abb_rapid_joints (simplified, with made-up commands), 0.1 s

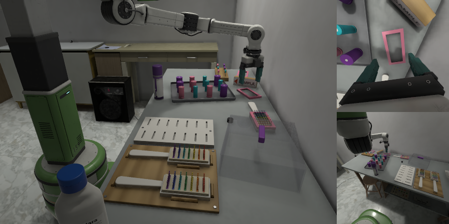R joints -48 78 90 57 -80 -83 56, 918 161 929, 0 -1 -100, 91 41 0, 83. Torso joints 476. Base. Camera 690 -987 1314, -15 88 -45, 99 15 -3
MoveAbsJ [-47.8,77.9,90.4,56.8,-80.4,-83.0,56.0], v10, fine, tool0;
g_MoveTo 82.7;
Set_torso [475.8];
Set_base [0.0,0.0,0.0];

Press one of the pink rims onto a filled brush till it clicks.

MoveAbsJ [-46.6,75.8,90.6,52.1,-78.9,-80.8,60.6], v300, fine, tool0;
